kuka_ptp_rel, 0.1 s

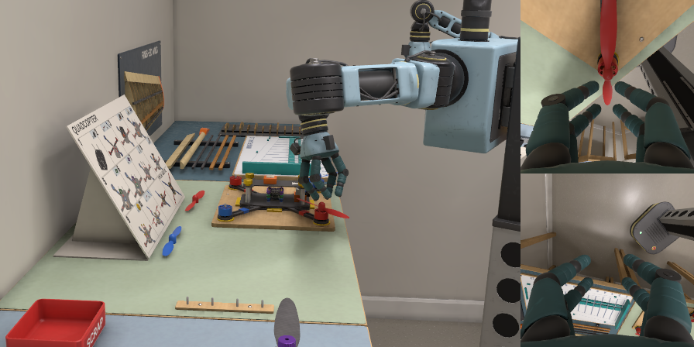R joints 116 98 -90 120 -79 114 70, 326 -423 254, 0 0 -100, -70 71 0, 42, tips 19 -29 131, 19 29 131, -19 29 131, -19 -29 131. L joints 94 70 -106 134 -84 95 -47, 274 253 87, -32 12 -94, -36 -93 0, 19, tips 18 17 130, 19 -18 130, -19 -16 131, -19 16 131. Torso joints 721. Base. Camera -367 1554 509, 51 -82 -26, -84 -54 2

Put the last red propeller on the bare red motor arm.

L: GRIP(22.1)
